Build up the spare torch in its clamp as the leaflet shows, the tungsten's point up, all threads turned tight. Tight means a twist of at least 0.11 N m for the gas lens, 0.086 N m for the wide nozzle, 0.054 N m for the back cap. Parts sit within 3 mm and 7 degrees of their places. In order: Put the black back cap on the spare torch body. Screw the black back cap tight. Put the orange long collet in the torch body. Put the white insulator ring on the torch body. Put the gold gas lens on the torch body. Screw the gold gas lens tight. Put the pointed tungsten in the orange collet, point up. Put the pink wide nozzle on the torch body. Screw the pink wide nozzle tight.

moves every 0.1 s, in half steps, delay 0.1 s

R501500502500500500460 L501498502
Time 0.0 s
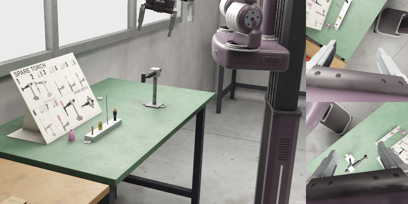C518 R530559713498596472424480438094e589467734 L500561632485596525599516495094e565468635

R486508512507494510460
R463522528517482527460
R448534541526466541480
R444542549536448545500
R469550546540434536500
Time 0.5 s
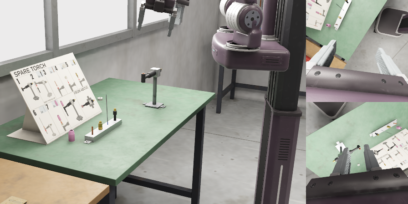C518 R522564719484597482438476425034e587467734 L500561632485596525599516495094e565468635

R508558536539428517500
R513554518533434516500e483514497 Le498500501
R487542499522444528500
R475526493513458532500
R478516493508470526500
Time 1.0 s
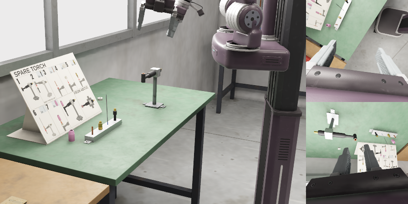C518 R517579725462593496502496400034e580469733 L500561632485596525599516495094e565468635

R488508496504482517500
R497502499501492509500
hold
hold
R500498500
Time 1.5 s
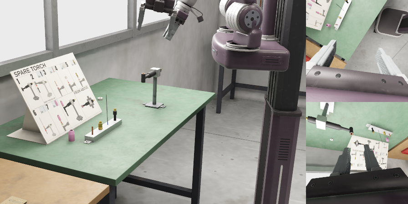C518 R515581724453588493514500401034e577471732 L500561632485596525599516495094e565468635

R500498500
R501496504502502499500
R500484514500506500500
R500470532501514502500
R501460560501524502500
R498458584501534502500
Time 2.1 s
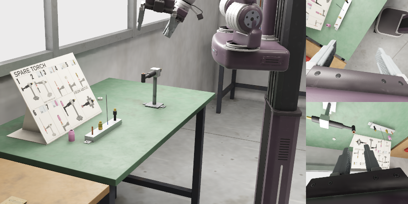C518 R514577727453588496508500400034e582470733 L500561632485596525599516495094e565468635

R497462604501540502500
R497466619501542502500
R498474623501544502500 L500500500
R497484626503544501500
R501494628503542501500
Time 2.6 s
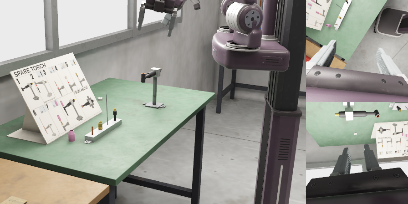C518 R513568754453587512473499404034e588469734 L500561632485596525599516495094e565468635

R503500627504538502500
R504506619504534502500
R504510604504528499500
R506510579504520499500
R505508553503514501500
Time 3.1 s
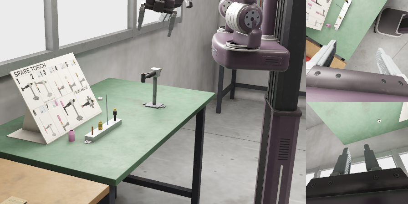C518 R513569785459587528443499418034e577470741 L500561632485596525599516495094e565468635

R505504528
hold
hold
hold
hold
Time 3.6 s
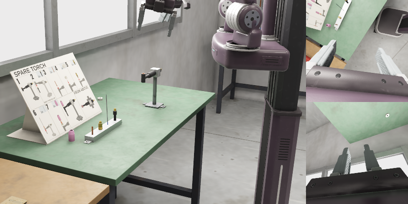C518 R513570791461587531438500421034e574471744 L500561632485596525599516495094e565468635

hold
R503498501
hold
hold
R503500501 L502500499
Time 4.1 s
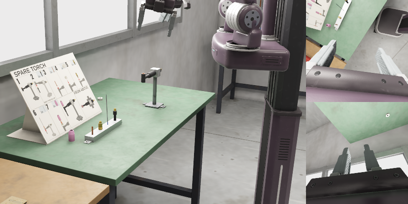C518 R513570792461587531438500421034e574471744 L500561632485596524599516495094e565468635

R503510501e497506502 L502508499e500510500
R502524499e497522502 L502524499e501526502
R500538500e498538501 L500538500e500538500
R502550499e495544503 L500548500e496542498
R502548499e495542503 L503548501e497542499
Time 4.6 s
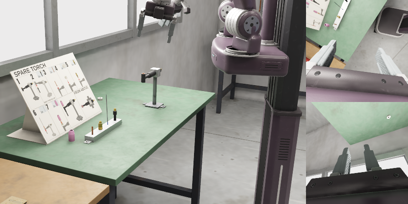C518 R513577792461587531438500421034e574475744 L500568632485596525599516495094e565473635

R502540499e498540501 L503542501e500542500
R502540499e500540500 L502540499e500542500
R503540501e500542500 L502540499e500542500
R501536502e503542498 L503538501e503542501
R500526500e510540493 L503528501e508540502
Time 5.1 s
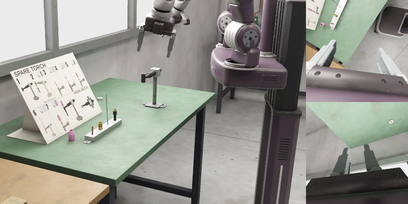C518 R514589792461587531438500421034e573487745 L500581632485596525599516495094e564485635

R502512499 L502512499e507524503
hold
hold
hold
hold
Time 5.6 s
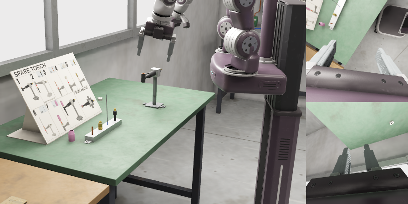C518 R513592792461587531438500421034e574492744 L500583632485596524599516495094e565490635

hold
B501505503
B504514509
B507525515
B510536520
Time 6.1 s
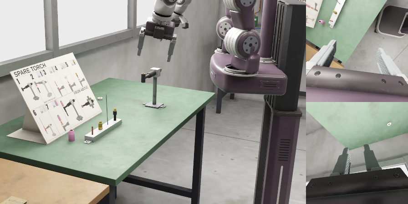C518 R511592787460587530440500420034e573492741 L500583627485596524599517497094e565490632

B512545526
B513552530
B514557533
B515560536
B516562537
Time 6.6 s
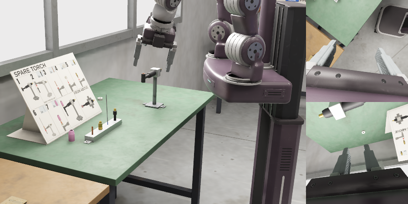C518 R491592749457587526449500414034e559492713 L498583588482596522598516508094e562490603

B516562536
B515559534
B514554532
B512548528
B510540524
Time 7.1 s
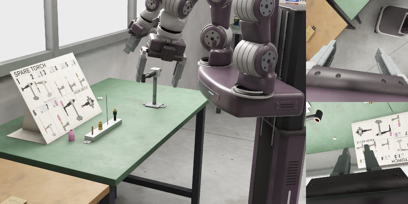C518 R474592701454587520461501408034e546492675 L502584543480596520596516521094e564490567

B508530518
B506520512
B503509505
hold
hold
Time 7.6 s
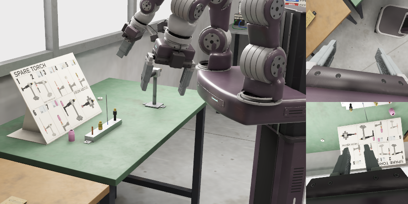C518 R469592683453587518465501406034e542493657 L505584527479596519595516525094e567490551

hold
hold
hold
hold
hold
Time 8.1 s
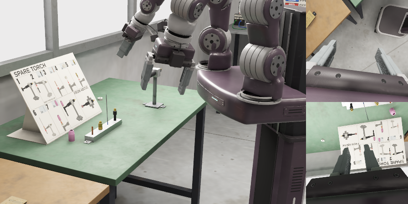C518 R469592684453587518465500406034e542492657 L505584528479596519595516525094e566490551

hold
R506518501503500508500
R510540500506500515500
R514564500508502521500
R517586500510504525500e438546526 Le500500500
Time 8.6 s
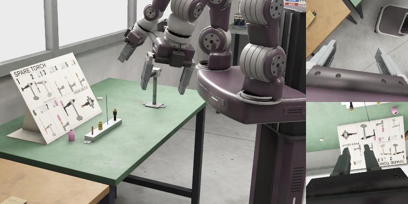C518 R470598684447582520465500406034e540494658 L505583528479596519595516525094e566490551

R517600503510502525500
R517606503508502526500
R517610500507502524500
R516610501509502523500
R513604501508502519500
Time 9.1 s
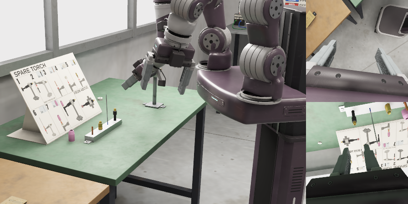C518 R474627685430566527463500407034e515516668 L505583528478596519595516525094e566490551

R511594502506502515500
R508572502505502511500
R506548501503500508500
R503524501
hold
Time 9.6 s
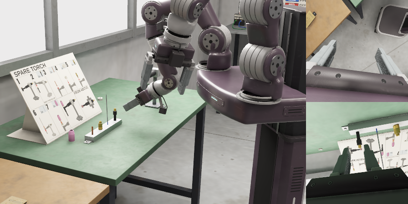C518 R475648685424557531462500407034e502548674 L505583528479596519595516525094e566490551

hold
hold
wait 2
R499498498
hold
hold
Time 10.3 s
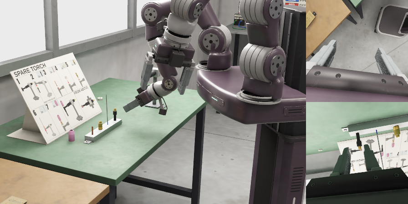C518 R475648685424557531462499407034e502549674 L505583528479596519595516525094e566490551

hold
R488510504
R472522505
R461532510502498499500
R456536514
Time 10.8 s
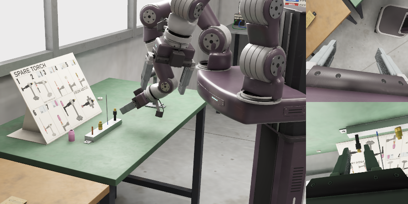C518 R470652686424557531462500407034e501551674 L505583528479596519595516525094e566490551

R461530515
R474520511
R487508506
R498502501
hold
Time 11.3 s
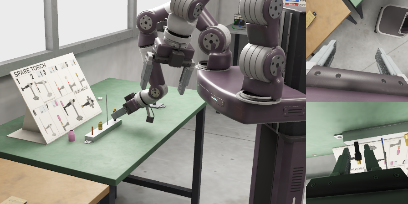C518 R462658689424557530463500407034e498557675 L505583528479596519595516525094e566490551

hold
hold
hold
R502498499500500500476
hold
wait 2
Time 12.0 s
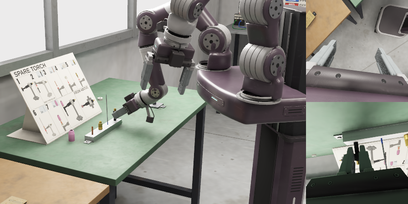C518 R462658689424557530463500407015e498557674 L505583528479596519595516525094e566490551

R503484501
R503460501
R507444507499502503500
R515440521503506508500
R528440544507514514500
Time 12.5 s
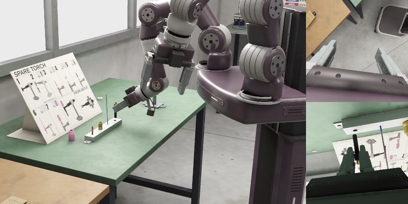C518 R463651690424557531463500407016e500550675 L505584528479596519595516525094e566490551

R543440570509524520504
R553444583509528520500
R557456585511530516500
R550470572509526513500
R538484554505520507500
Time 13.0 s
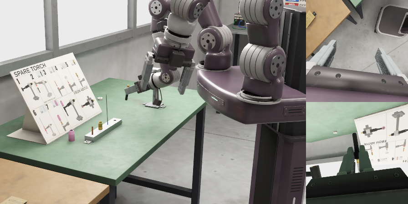C518 R476635709425541552443500418015e509544684 L505583528479596519595516525094e566490551

R524494535504514502500
R512496514
hold
hold
hold
R515510514493508493500
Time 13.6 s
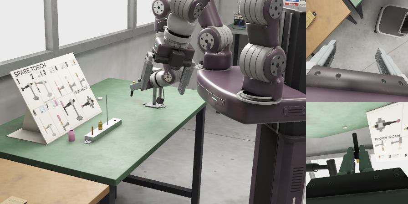C518 R480634715429539559436501423015e513544688 L505583528479596519595516525094e566490551

R529520531486516487500
R536528538480520482500
R539530539479522480500
R538520537487516485500
R531506534
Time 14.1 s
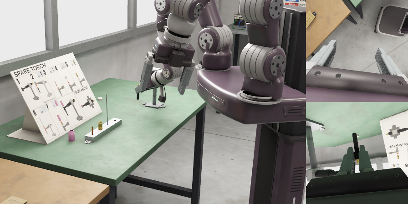C518 R487640723443554562426499432015e515540692 L505583528479596519595516525094e566490551

R519498521
hold
hold
hold
hold
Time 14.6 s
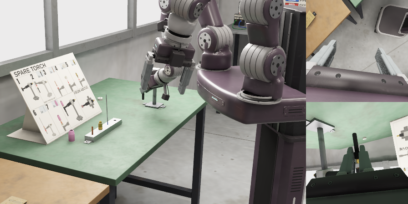C518 R491641728446557562425500434015e519539696 L505583528479596519595516525094e566490551

R502494499
R503488501
R501484502
R500486500
R501492497
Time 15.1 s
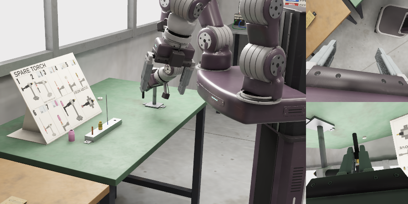C518 R491639728446557562424500434015e520537695 L505583528479596519595516525094e566490551

hold
hold
R501494502
R501492502
R502492499
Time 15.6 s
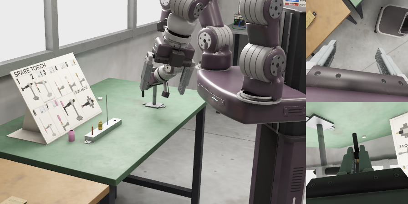C518 R491638728446557562424500434015e520536695 L505583528479596519595516525094e566490551

hold
hold
hold
R500496500
R502492499
R502492499500490500500
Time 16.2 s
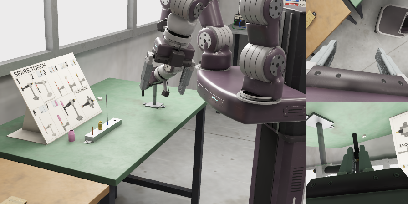C518 R491637728446557562424500434015e520535695 L505583528479596519595516525094e566490551

R502496499500476500500
R500496500501462502500
R500496500501452502500
R500496500500446500500
R500496500501440502500
